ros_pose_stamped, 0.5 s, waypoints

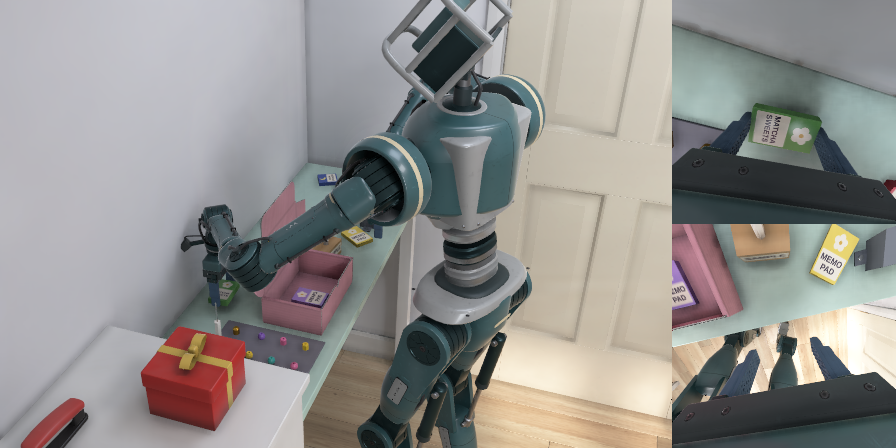R 290 -81 135, 0 0 -100, 40 -92 0, 71. L 486 297 34, 0 1 -100, 45 -89 -1, 83. Base. Camera -817 1281 1222, 58 -62 -53, -73 -68 0
right_pose: {position: {x: 0.2902, y: -0.0810, z: 0.1351}, orientation: {x: 0.979, y: 0.205, z: -0.001, w: 0.001}}
right_gripper: {position: 0.0710}
left_pose: {position: {x: 0.4859, y: 0.2967, z: 0.0337}, orientation: {x: -0.972, y: -0.234, z: 0.001, w: 0.005}}
left_gripper: {position: 0.0827}
base: {forward: 0.0000, left: 0.0000, turn_left: 0.000}

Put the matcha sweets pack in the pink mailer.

left_pose: {position: {x: 0.4808, y: 0.2918, z: 0.1518}, orientation: {x: -0.972, y: -0.234, z: 0.001, w: 0.005}}
left_gripper: {position: 0.0729}
base: {forward: 0.0000, left: -0.0001, turn_left: 0.000}
